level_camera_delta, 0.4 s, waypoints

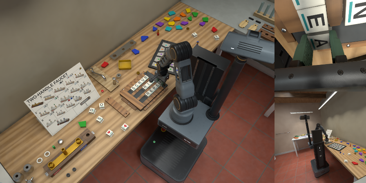R 161 1387 1057, 0 100 1, -74 0 68, 33. Base. Camera 1419, -1 82 57, 100 1 0

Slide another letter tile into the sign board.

R478501476500500500489 B500500500
